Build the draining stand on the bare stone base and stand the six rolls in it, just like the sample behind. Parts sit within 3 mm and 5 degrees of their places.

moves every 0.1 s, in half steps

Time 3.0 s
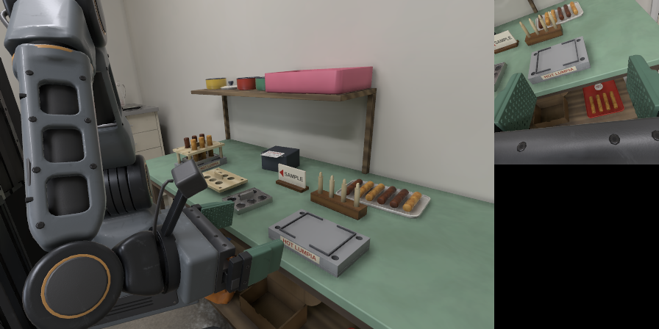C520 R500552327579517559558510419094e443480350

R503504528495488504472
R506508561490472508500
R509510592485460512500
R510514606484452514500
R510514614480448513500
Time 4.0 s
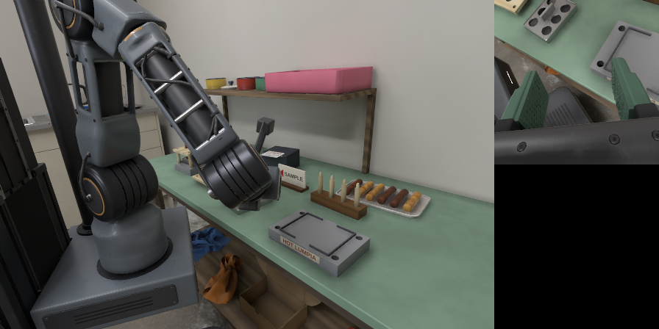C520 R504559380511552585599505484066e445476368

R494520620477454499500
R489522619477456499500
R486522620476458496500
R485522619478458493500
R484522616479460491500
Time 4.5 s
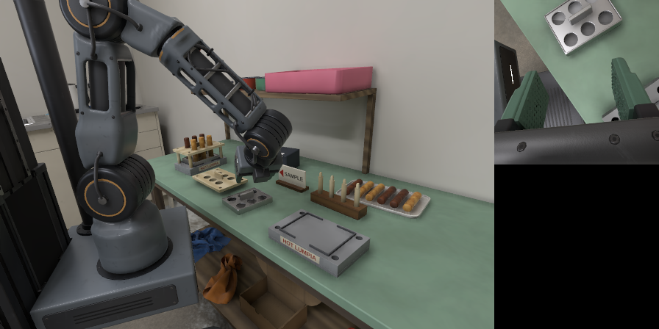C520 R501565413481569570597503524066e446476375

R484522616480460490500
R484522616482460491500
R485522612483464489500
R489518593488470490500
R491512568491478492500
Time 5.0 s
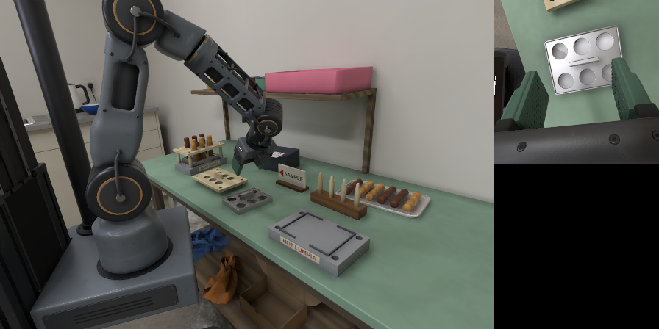C520 R497571441468581549584501554066e453478385

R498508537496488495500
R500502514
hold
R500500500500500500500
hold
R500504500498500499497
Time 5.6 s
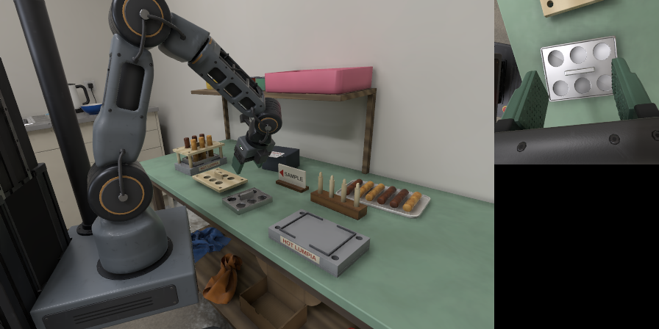C520 R496571444468582547582500557066e454479387

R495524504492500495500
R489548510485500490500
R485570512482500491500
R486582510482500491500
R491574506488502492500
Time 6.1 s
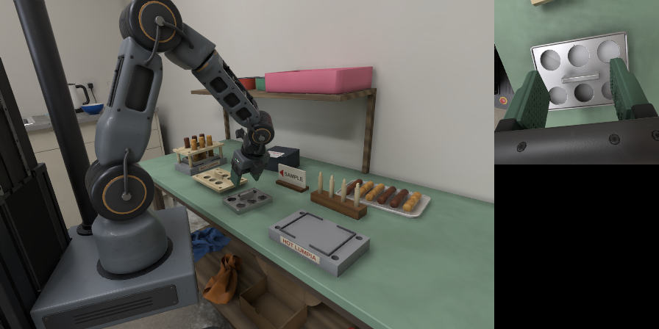C520 R494586446473589536583501556063e458481393

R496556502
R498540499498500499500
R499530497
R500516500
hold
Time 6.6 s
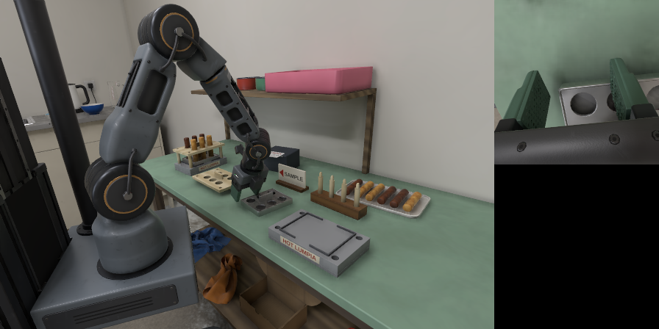C520 R493596447475591534583501556063e464484398

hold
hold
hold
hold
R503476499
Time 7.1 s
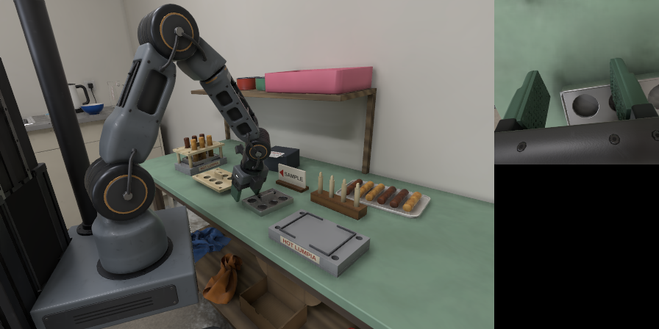C520 R493596447476591534583501556063e464484398

R508452498
R528448494
R547462490
R561486487500498500500
R559508486501498498500
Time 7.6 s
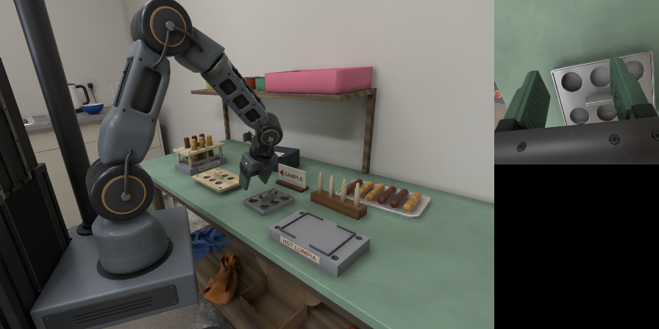C520 R502586445475591534582501557063e463483394

R545530489
R525542495
R509540497
R501532498
R500518500
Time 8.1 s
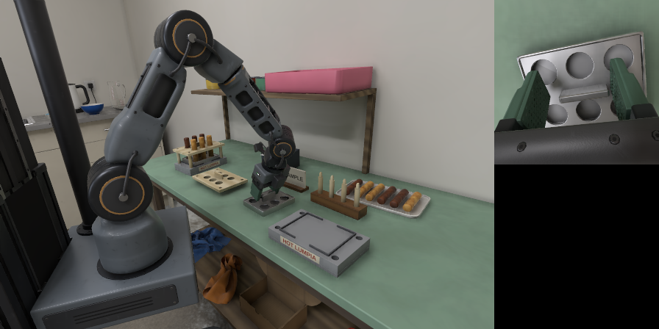C520 R509595443476591535582501557063e471488397

hold
hold
hold
R500474500
R500454500500498500500
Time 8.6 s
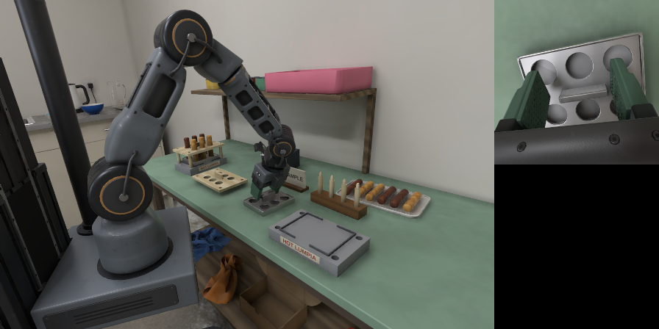C520 R509592443476591535582500557063e471487397

R506458499500496500500
R508478498500494500500
R507508500
R503532499
R503540499
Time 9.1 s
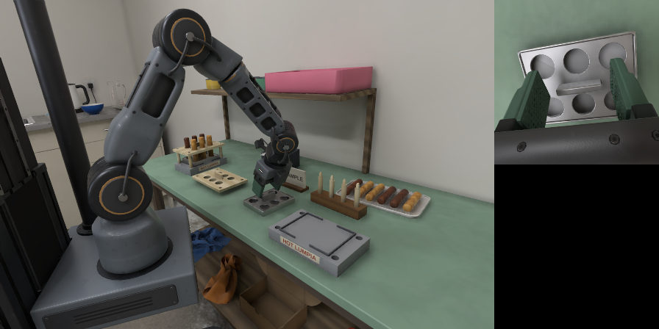C520 R510593443475591534580500560063e470487396

R501530498
R498516499
hold
R500500500
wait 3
R500500500500500500460
R500500500500500500460
R500500500500500500460
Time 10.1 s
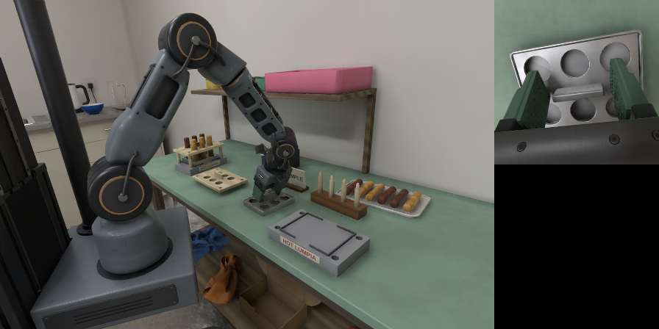C520 R510596443475591534580500559063e472489397

hold
hold
R500500500500500500460
R500500500500500500490
R500500500500500500490
R501488498500502500490
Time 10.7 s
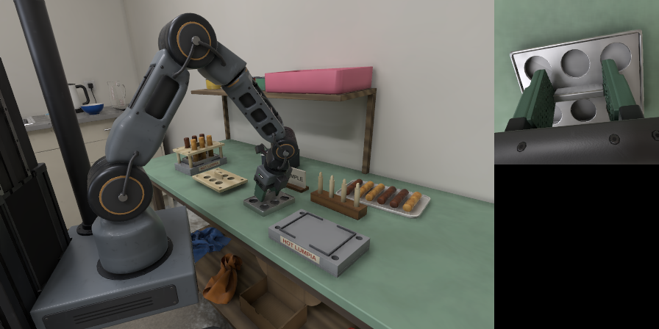C520 R510596443475591534580500559049e472489397

R504466493500506500500
R511454479500516500500
R521456461500532500500
R530466446500546500500
R536476437500552500500
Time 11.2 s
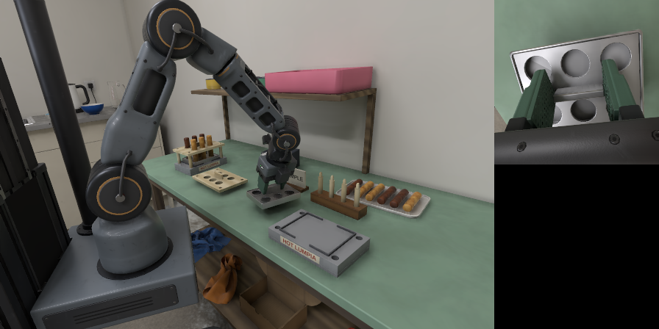C520 R515586435483591539592500540049e466483390

R537482436500556500500
R537486436500556500500
R536488433498556499500
R539488432498556499500
R539486432500556500500
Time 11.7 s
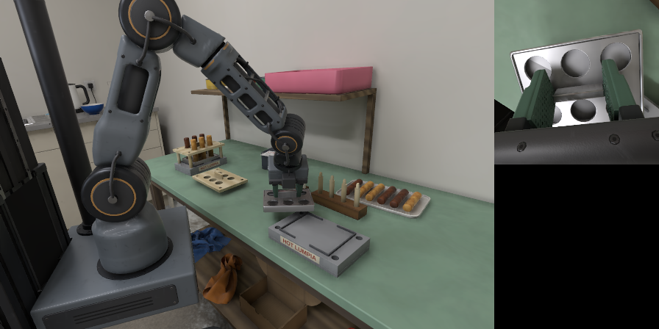C520 R525582417505590542599500488049e461480382

R536488433500554500500
R536490433498554499500
R537492431498556499500
R536494433500554500500
R531500437500550500500
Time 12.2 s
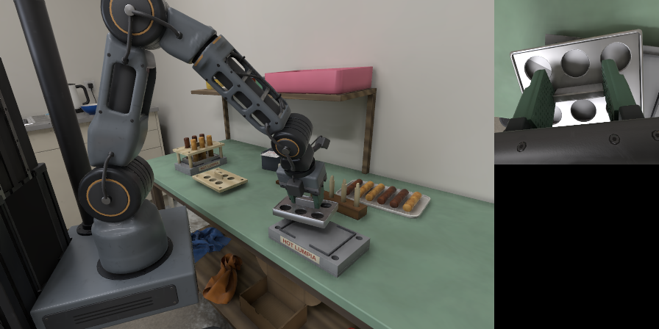C520 R535580398525590535580501440049e459479377

R525514450498540499500
R517532466497526501500
R509532482499514502500
R502516494500506500500
R498502499
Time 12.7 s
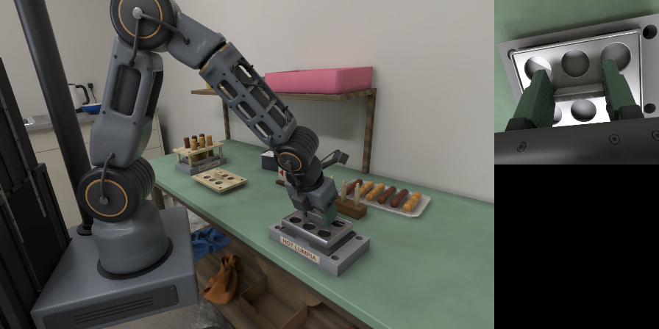C520 R539585390532591528565500424049e463481376

hold
hold
R500500500501500503500
R499504497500500507500
R501506496499500509500
